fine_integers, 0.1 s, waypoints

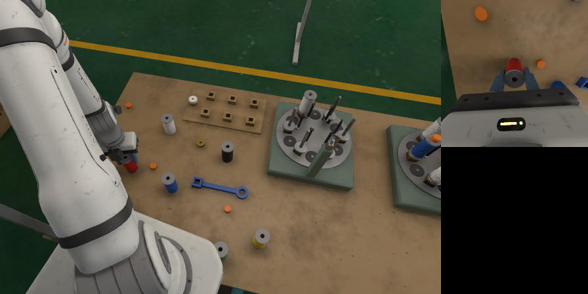R 331 273 861, 0 -1 -100, 46 -89 0, 39. Base. Camera 71 -148 1605, 47 19 -86, 36 -93 -1
33061,27317,86127,30479,7427,-42,3880,0,0,0

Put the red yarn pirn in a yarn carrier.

33074,26999,90603,30443,7563,-25,2926,-3,0,0
